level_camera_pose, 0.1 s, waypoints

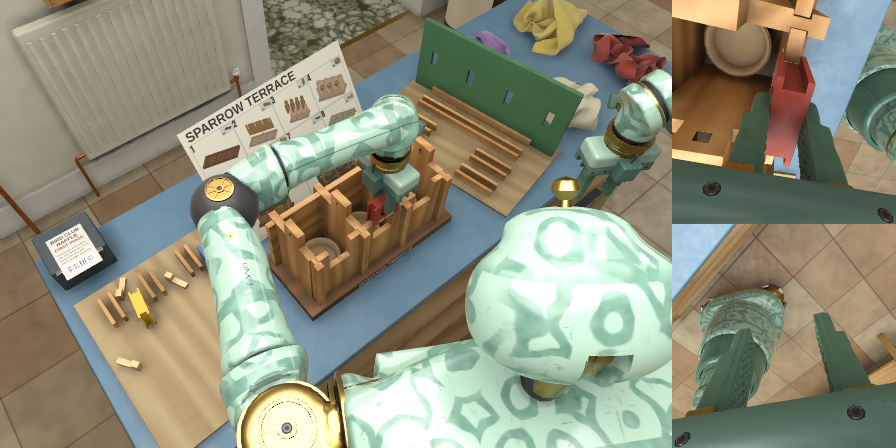R 457 741 564, 0 100 1, 99 0 13, 44. L 89 792 573, 1 100 0, 62 -1 -79, 21. Base. Camera 1005, 0 83 55, 100 0 0
R614685391500600501599500513044 L522698393501600500562499421021 B500500500

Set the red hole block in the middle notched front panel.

L522699393500600501563500422000
